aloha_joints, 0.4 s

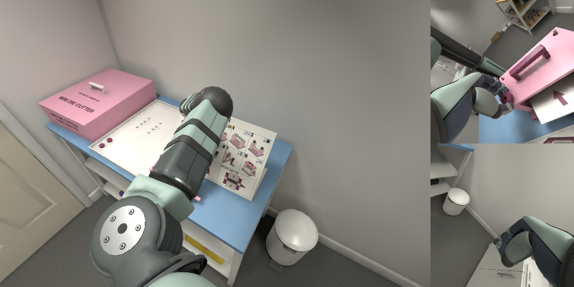R joints 148 23 -52 120 -48 -7 -61, 393 -411 243, -1 0 -100, 94 35 -1, 0, tips 18 37 68, 15 38 104, 5 37 62, -9 34 56. L joints 102 29 -51 73 -70 -56 -147, 297 495 122, 0 -1 -100, 81 58 -1, 19, tips 11 -24 104, 20 -56 105, 4 -55 105, -9 -35 47. Torso joints 840. Base. Head 54 46. Camera 103 66 754, 40 57 -72, 81 -58 0
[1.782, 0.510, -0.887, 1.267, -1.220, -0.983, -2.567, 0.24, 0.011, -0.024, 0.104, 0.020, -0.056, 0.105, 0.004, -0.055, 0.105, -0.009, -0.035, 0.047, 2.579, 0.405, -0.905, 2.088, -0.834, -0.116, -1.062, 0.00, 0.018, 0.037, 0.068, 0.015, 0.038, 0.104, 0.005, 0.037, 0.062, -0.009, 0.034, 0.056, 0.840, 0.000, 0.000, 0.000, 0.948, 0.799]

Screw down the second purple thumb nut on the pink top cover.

[1.638, 0.192, -1.155, 1.429, -1.221, -0.768, -3.042, 0.26, 0.011, -0.023, 0.104, 0.020, -0.057, 0.105, 0.005, -0.057, 0.106, -0.009, -0.035, 0.048, 2.581, 0.404, -0.906, 2.090, -0.835, -0.116, -1.064, 0.00, 0.019, 0.037, 0.067, 0.014, 0.039, 0.104, 0.005, 0.037, 0.062, -0.009, 0.034, 0.056, 0.840, 0.000, 0.000, 0.000, 0.947, 0.799]
